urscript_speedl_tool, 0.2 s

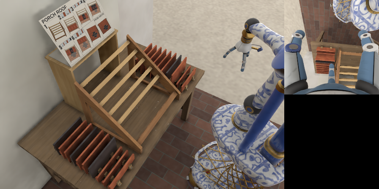R 574 1040 1114, 0 100 0, -83 0 -55, 142, tips 0 -82 147, 71 41 147, -71 41 147. Base. Camera 2173, -1 78 63, 100 1 0

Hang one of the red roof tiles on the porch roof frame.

speedl(in_tool([0.000, 0.000, 0.000, 0.00, 0.00, 0.00]), a=5)
rq_move(0)
set_thumb([0.000, 0.000, 0.000])
set_index([0.000, 0.000, 0.000])
set_middle([0.000, 0.000, 0.000])
set_base([0.095, 0.047, 0.32])
